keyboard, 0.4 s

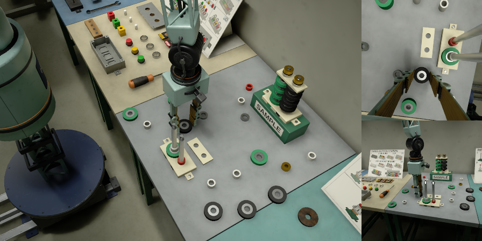R 16 943 684, 0 100 0, -87 0 -49, 54. Camera 970, 0 81 59, 100 0 0

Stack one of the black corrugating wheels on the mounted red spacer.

> r29 s1 x8
